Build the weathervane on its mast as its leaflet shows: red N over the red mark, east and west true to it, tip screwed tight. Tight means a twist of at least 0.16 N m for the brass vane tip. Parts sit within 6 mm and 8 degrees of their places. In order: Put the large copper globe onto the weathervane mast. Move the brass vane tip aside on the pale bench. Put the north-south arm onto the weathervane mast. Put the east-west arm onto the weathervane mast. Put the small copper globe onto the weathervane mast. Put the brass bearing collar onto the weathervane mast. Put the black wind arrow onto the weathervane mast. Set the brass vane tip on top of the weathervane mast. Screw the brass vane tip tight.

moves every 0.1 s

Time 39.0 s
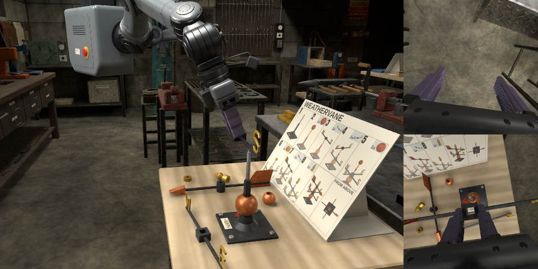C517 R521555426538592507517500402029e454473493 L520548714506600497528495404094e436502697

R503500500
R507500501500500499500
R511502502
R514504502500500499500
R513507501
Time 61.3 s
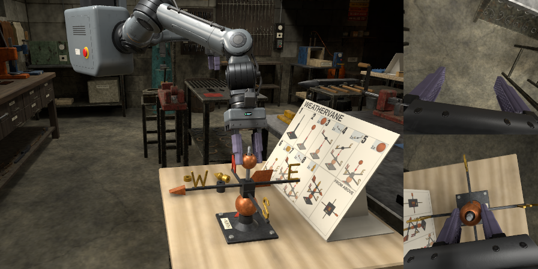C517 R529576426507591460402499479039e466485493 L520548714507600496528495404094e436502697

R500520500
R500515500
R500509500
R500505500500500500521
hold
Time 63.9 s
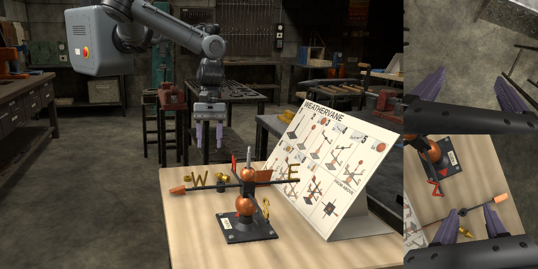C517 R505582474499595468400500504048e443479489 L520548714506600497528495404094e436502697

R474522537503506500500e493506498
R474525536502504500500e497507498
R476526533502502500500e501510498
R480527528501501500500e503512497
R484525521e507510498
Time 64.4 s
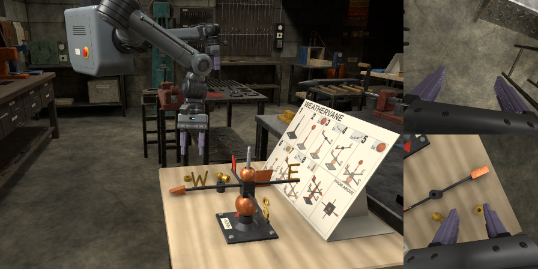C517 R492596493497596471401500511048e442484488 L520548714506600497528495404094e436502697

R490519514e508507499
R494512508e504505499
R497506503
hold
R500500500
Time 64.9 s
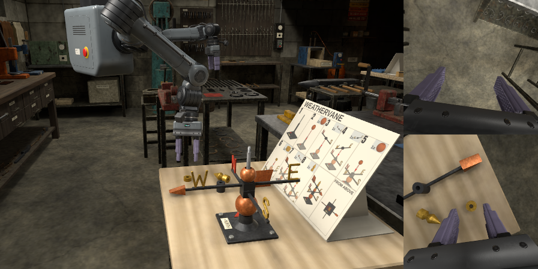C517 R488602497497596471401500511048e444486488 L520548714507600497528495404094e436502697

hold
R500501500
R500504499
R501508499
R501514498
R501520497
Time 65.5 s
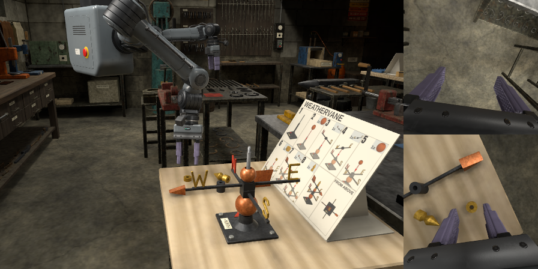C517 R489606496497596471401500511048e446488488 L520548714507600497528495404094e436502697

R500522497
R500521497
R500518498e508510500
R500514498e506508500
R500509499e504506500
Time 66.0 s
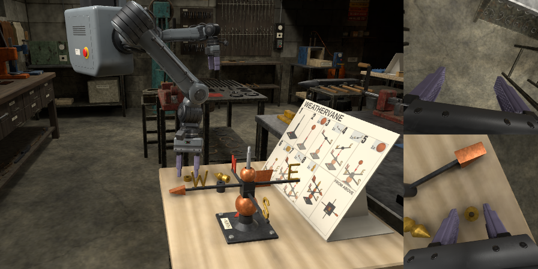C517 R489616495497596471401500511048e451493488 L520549714506600497528495404094e436502697

R500505499e503505500
hold
R500501500
R500500500500500500460
R500500500500500501460
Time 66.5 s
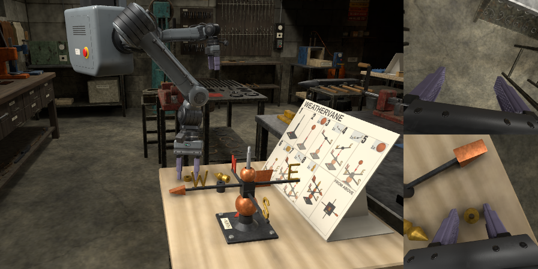C517 R489618495497596471401500511048e452494487 L520548714507600497528495404094e436502697

R500500500500500500460
hold
R499500500500500500460
R500500500500500500470
hold
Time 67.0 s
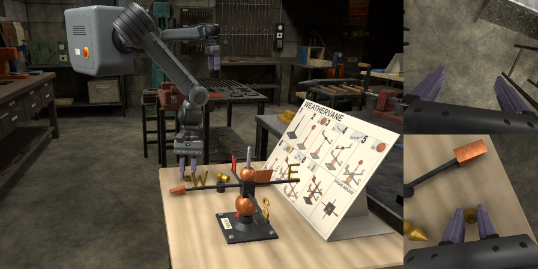C517 R489618495497596471401500511027e452494488 L520548714506600497528495404094e436502697

hold
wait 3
R501495498
R502489496
R505482492
R508475488
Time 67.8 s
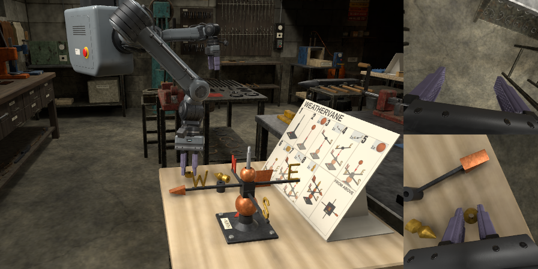C517 R490612492497596471401500511027e450491487 L520549714506600496528495404094e436502697

R512468482e484487500
R514465477e485487501
R517465472e490486502
R519466469e493489502
R521467468
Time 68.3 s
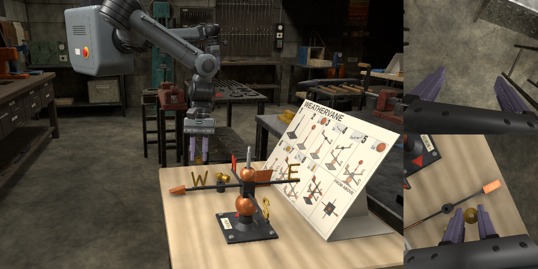C517 R499593478497596471401500511027e443484488 L520549714507600496528495404094e436502697

R521469468500499500500
R521470466500498500500
R522471466500497500500
R522471465499495500500
R522472465499493500500e511495503
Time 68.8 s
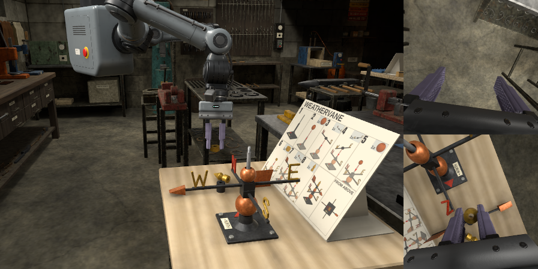C517 R511576459498596471400499504027e446478490 L520548714507600497528495404094e436502697

R523473465500492500500
R523473465500490500500
R523473464499490499500
R522475465499490499500
R519479470500491500500
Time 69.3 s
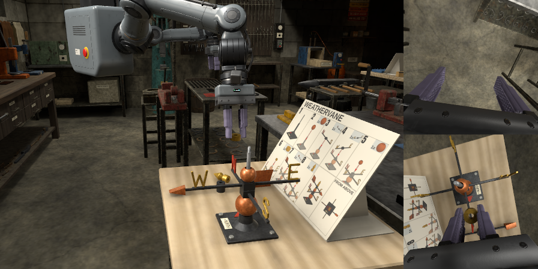C517 R523562439504596471401500486027e456475493 L520549714507600497528495404094e436502697

R516483476500493500500
R511488483499495500500
R506493489499497500500
R503497495
hold
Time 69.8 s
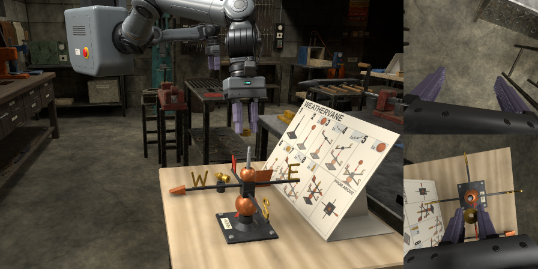C517 R527557432506596471402500479027e464475495 L520548714506600497528495404094e436502697

hold
R500500500
hold
R501500497
R501501494
R502502490
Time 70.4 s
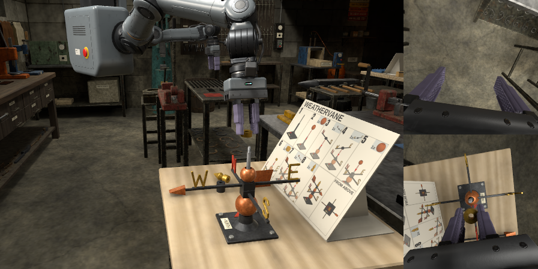C517 R528558430506596471402500479027e465476495 L520548714507600497528495404094e436502697

R503502487499500500500
R503504487
R502506490
R501508494
R501509498
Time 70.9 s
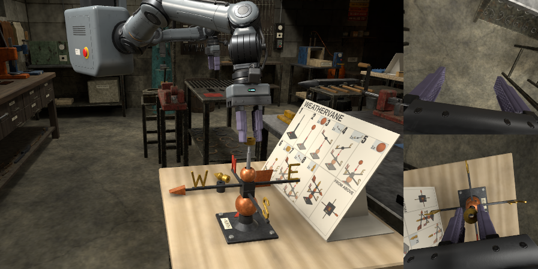C517 R529561425506595471402499479027e470480496 L520548714507600496528495404094e436502697

R500510499
R500510500
R500510500
R500509500
R500506500
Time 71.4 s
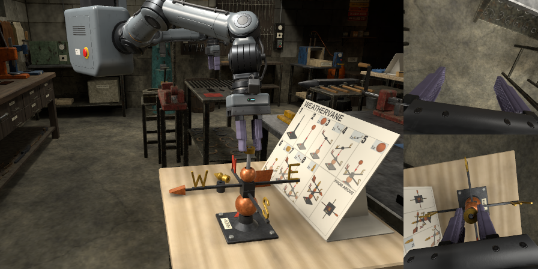C517 R529566425506595471402499479027e471483495 L520548714507600496528495404094e436502697

R500503500
hold
hold
hold
R500503500
R500506500
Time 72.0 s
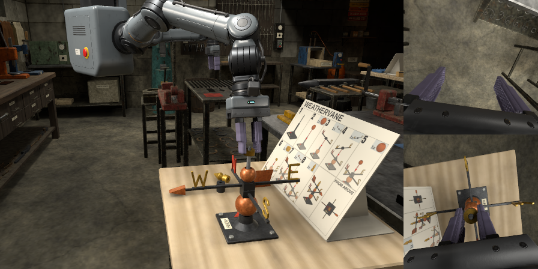C517 R529568425506595471402499479027e471483495 L520548714507600496528495404094e436502697

R500511500
R500515500
R500516500
R500514500
R500509500
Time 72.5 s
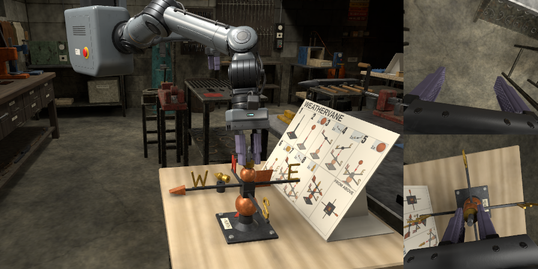C517 R529575425506595471402499479027e471487494 L520548714507600496528495404094e436502697

R500505500500500500521
hold
hold
hold
R500500500
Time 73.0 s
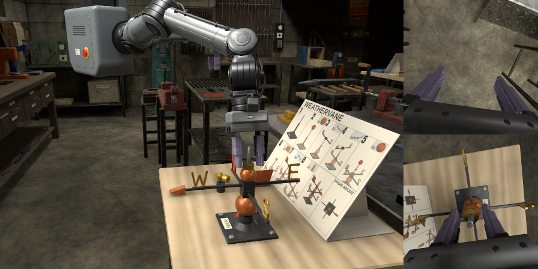C517 R529576425506595471402499479048e472487494 L520548714507600497528495404094e436502697

hold
hold
hold
R500496501
R499492504
R498488508500501500500
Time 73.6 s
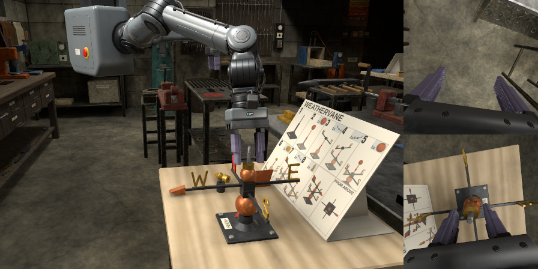C517 R528574426506595471402499479048e471486494 L520548714507600497528495404094e436502697

R497486512500503500500
R495489519501507500500e486491497
R494493526501511500500e486494496
R492499531502514500500
R491504534502516500500
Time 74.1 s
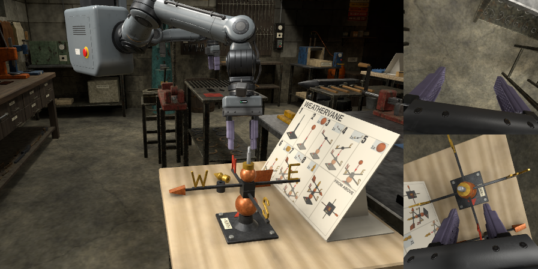C517 R525570440501596471400500498048e463481493 L520548714506600497528495404094e436502697

R491507535502518501500
R491508536503519500500e498494501
R491510536503519500500e500488504
R490511535502518500500e502489504
R491512535502518500500e502493503
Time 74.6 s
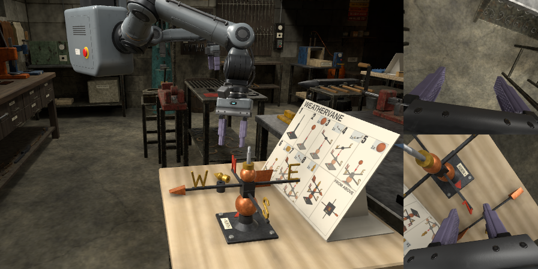C517 R520575460492597476406500533048e461478493 L520548714506600497528495404094e436502697

R491513535502519499500e501498501
R491516534502519499500e502499501
R491518532503518499500e504501501
R493521528503518499500e504507499
R494525524502519499500e504513497
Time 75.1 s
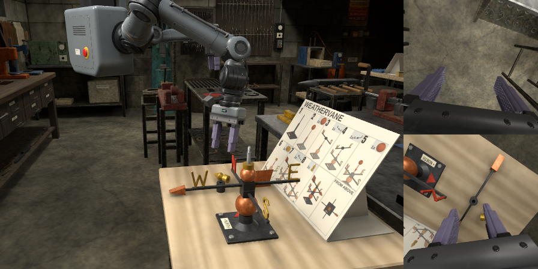C517 R516585477487598484423500564048e462478493 L520548714506600497528495404094e436502697

R496529516502519499500e507517497
R499530508502518499500
R501528499501516499500
R501524494501514499500
R502517493501510499500
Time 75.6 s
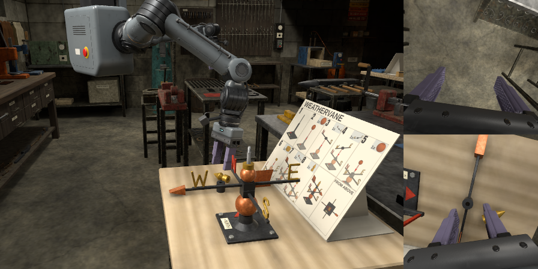C517 R516600478484598491446499584048e467487493 L520548714507600497528495404094e436502697

R502510494500506499500
R501504496
hold
R500500500
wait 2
R500503500
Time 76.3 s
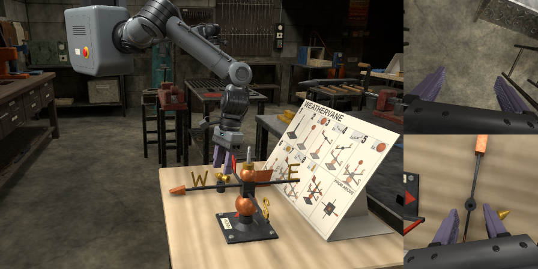C517 R516602477485598491449500586048e469488493 L520548714507600496528495404094e436502697

R500508500
R499514499
R499519499
R499521498
R499520499
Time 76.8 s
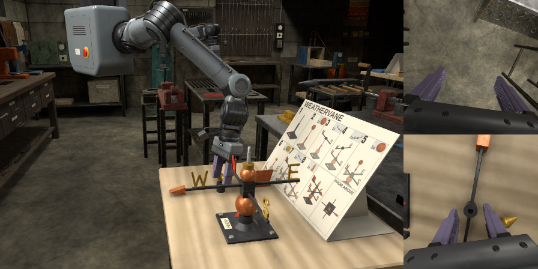C517 R516611476485598491449500586048e472492494 L520548714507600497528495404094e436502697

R499517499
R500513499
R500509500
R500506500
hold
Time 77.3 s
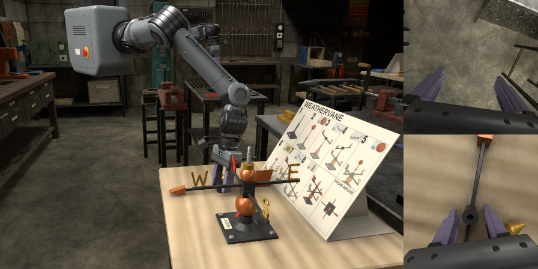C517 R516617476485598491449500586048e475495495 L520548714507600497528495404094e436502697

hold
R500500500500500499460
R500500500500500499460
R499500500500500500460
R499500500500500500460
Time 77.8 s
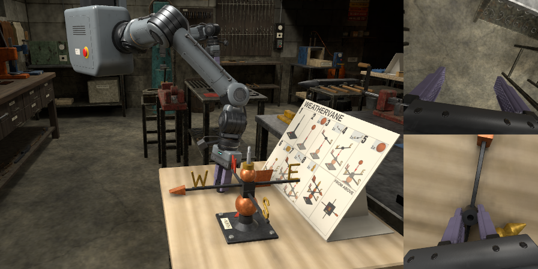C517 R515617476486599491449500586026e475494495 L520548714507600496528495404094e436502697

R500500500500500500473
hold
hold
hold
R500495500
R500489500500498500500
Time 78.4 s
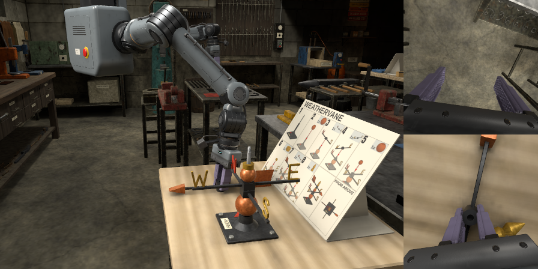C517 R515616476486599491449500586026e474494494 L520548714506600497528495404094e436502697

R500481499500495501500e490494496
R501474499500492501500e488490496
R502469498500489500500
R501466498500486500500
R501465497500484500500
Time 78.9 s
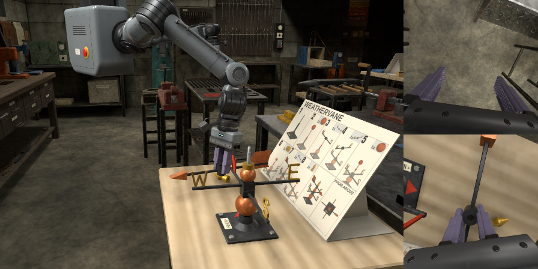C517 R516600476488599488432500573026e467487493 L520548714506600497528495404094e436502697

R502466496500483500500
R502467495500483500500
R503467494500483500500
R503468493500483501500
R504468491500482501500
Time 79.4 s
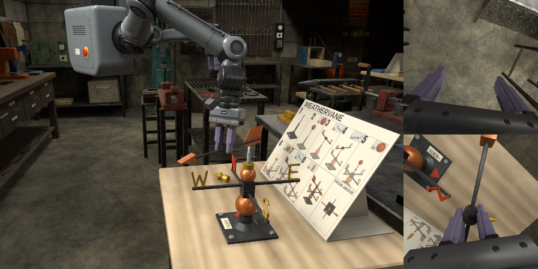C517 R517582473492599485411500546026e461476494 L520549714506600497528495404094e436502697

R504469489500482500500e490485503
R504470487500483500500
R505471484500483500500
R506472481500483500500
R506475479500483500500
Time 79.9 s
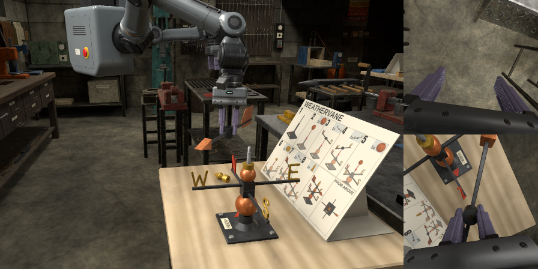C517 R519567464498599484401500513026e457467496 L520548714506600497528495404094e436502697

R507477477499482500500
R508480475499482500500
R508483473499483500500
R508486471499483500500
R508489470499483500500
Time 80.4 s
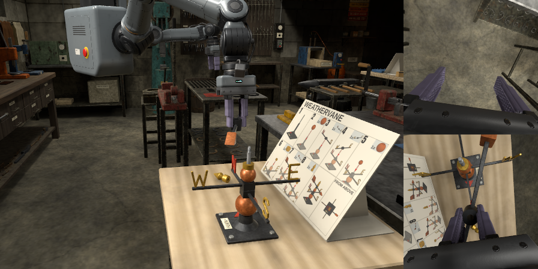C517 R524558449504599483402500478026e460463499 L520548714506600497528495404094e436502697

R509492470500483500500
R509495470499484500500
R508496473499486500500
R506498478499488500500
R504499485499492500500
